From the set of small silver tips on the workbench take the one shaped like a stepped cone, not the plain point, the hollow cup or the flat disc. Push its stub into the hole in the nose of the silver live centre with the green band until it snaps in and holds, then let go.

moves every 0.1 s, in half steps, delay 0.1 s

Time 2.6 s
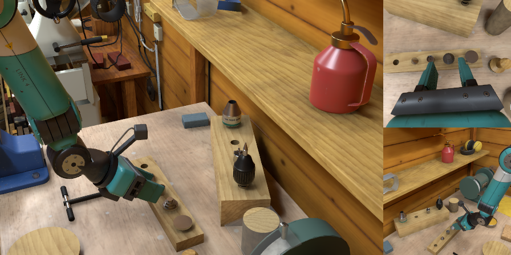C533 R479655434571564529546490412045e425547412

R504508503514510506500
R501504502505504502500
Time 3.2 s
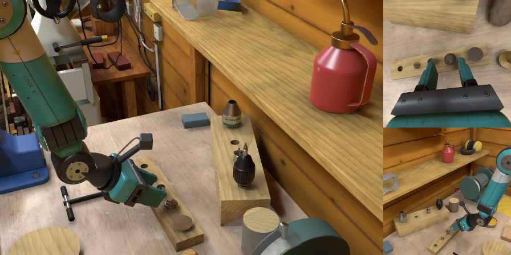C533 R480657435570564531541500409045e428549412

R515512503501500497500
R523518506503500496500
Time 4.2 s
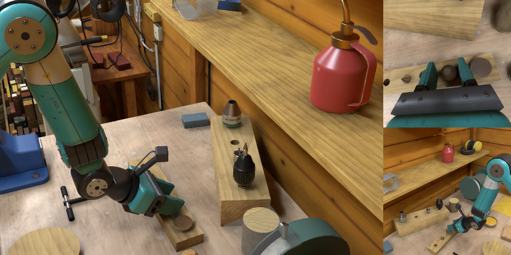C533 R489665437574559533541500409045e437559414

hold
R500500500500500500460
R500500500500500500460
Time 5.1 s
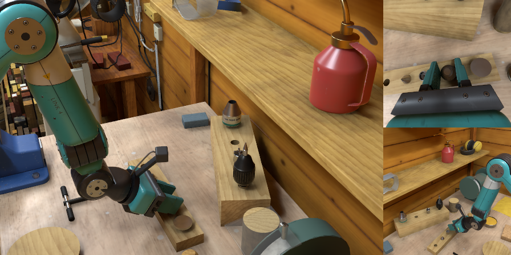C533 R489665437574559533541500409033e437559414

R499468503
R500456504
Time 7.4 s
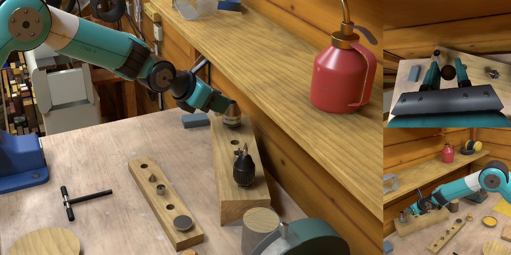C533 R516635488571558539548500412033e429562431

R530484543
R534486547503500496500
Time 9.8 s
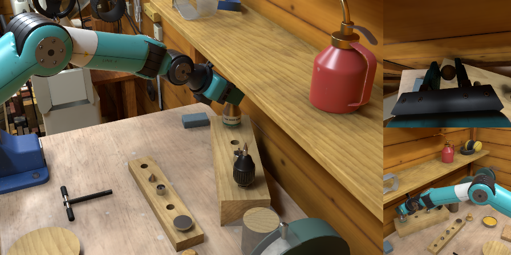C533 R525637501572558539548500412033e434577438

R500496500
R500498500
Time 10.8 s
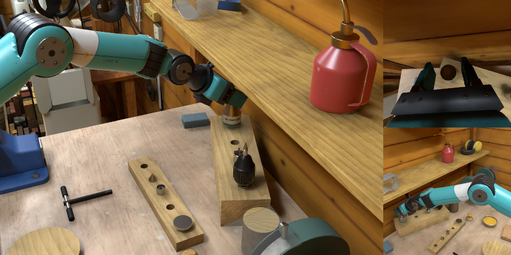C533 R525638501571559539548500412056e434577438

R482492492
R466484482
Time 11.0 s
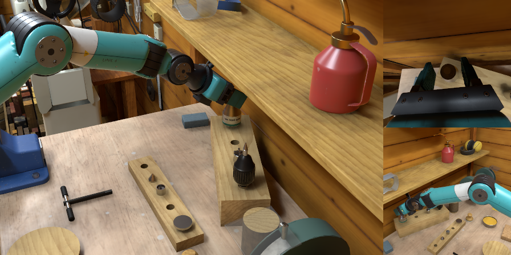C533 R524637500571559539548500412056e434576437

R449480473
R436476464
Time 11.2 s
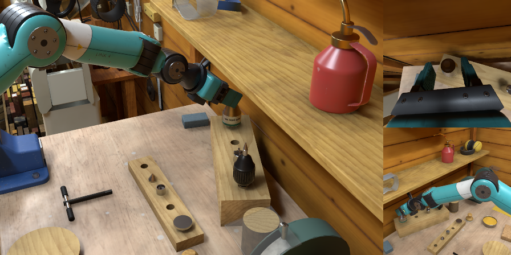C533 R520636498571559539548500412056e432572436

R427476462
R427476462
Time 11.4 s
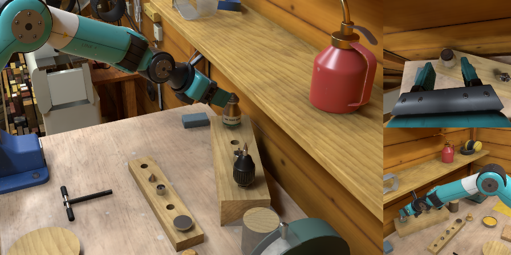C533 R513633494571558539548500412056e428564434

R433480463
R446486470
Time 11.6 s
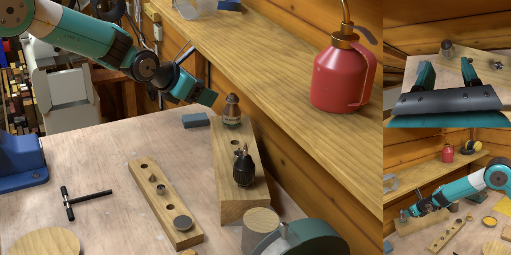C533 R505631490571558539548500412056e423557431

R459490479
R476494488
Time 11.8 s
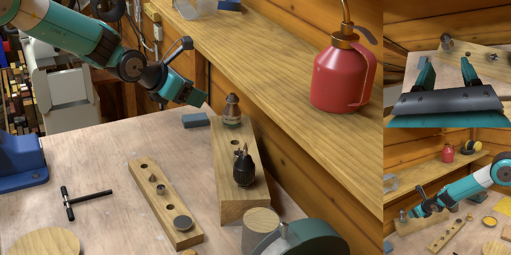C533 R501629488571558539548500412056e419552429

hold
hold
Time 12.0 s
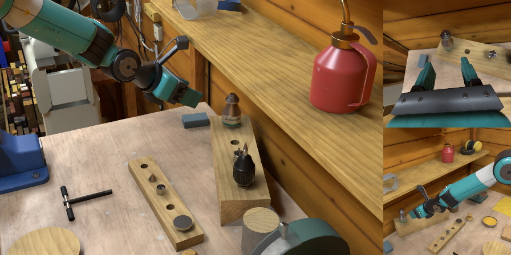C533 R498629486571558539548500412056e417550428

hold
hold
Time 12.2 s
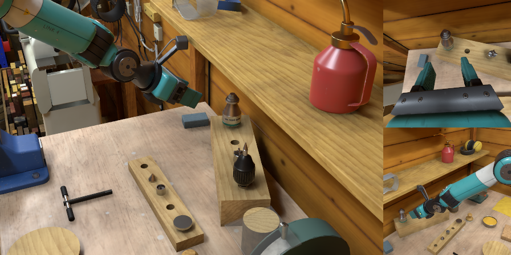C533 R498629486571559539548500412056e417549428

hold
hold
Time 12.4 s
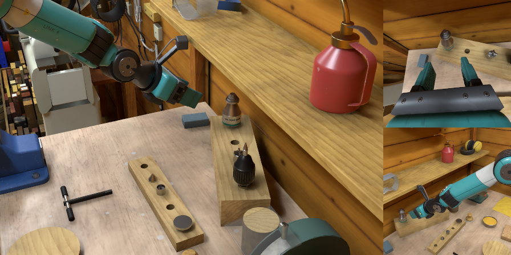C533 R498629486571559539548500412056e417549428

hold
hold
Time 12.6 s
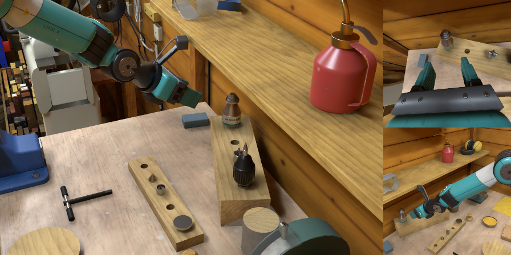C533 R498629486571559539548500412056e417549428

hold
hold
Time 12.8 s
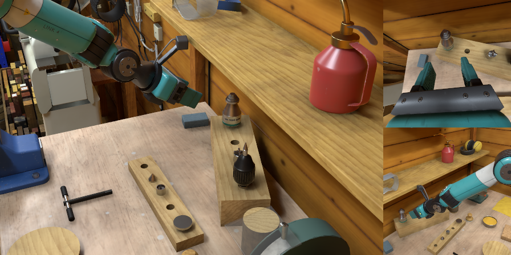C533 R498629486571559539548500412056e417549428

done
